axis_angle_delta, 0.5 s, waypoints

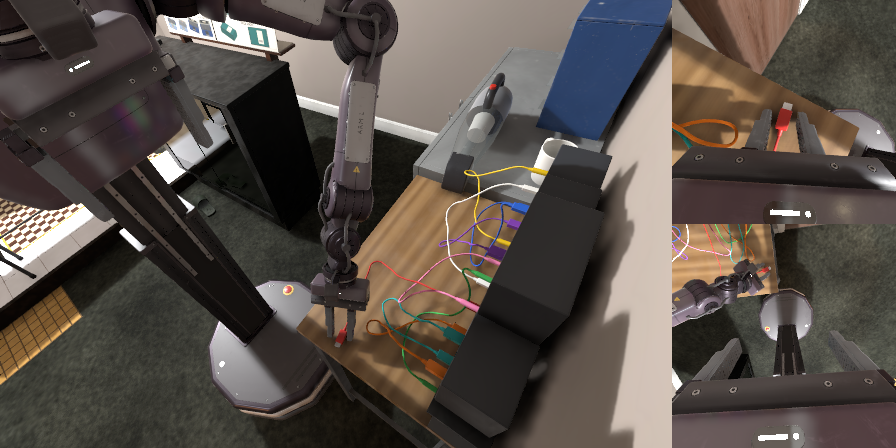R 309 -5 495, 0 0 -100, 0 -100 0, 110. L 405 69 22, 24 -50 -83, -90 -43 0, 31. Base. Camera 627 -61 676, -49 41 -77, 77 61 -16

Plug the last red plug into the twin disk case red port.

right position: 0.0 0.0 0.0; rotation: -0.17 0.98 0.03 0.1
left position: 0.1 -0.2 -0.6; gripper: 0.7
base: 0.0 0.0 0.0
